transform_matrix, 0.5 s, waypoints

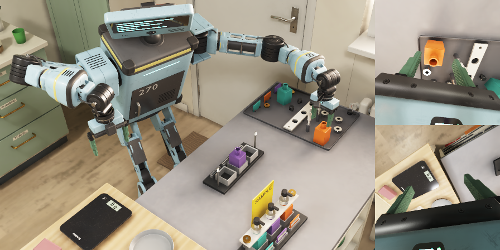R 402 -362 324, 0 0 -100, 0 100 0, 110. L 593 513 131, 0 -1 -100, -99 -11 0, 68. Base. Camera 1574 -738 1362, -67 40 -63, 55 83 -6
right matrix: -1.000 0.000 0.003 0.402 0.000 1.000 -0.001 -0.362 -0.003 -0.001 -1.000 0.324; gripper: 0.110
left matrix: 0.112 -0.994 0.002 0.593 -0.994 -0.112 -0.011 0.513 0.011 0.000 -1.000 0.131; gripper: 0.068
base: 0.000 0.000 0.000

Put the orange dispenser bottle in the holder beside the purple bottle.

right matrix: -1.000 0.001 0.002 0.403 0.001 1.000 -0.001 -0.362 -0.002 -0.001 -1.000 0.324
left matrix: 0.180 -0.984 0.003 0.598 -0.984 -0.180 -0.008 0.531 0.008 -0.001 -1.000 0.130
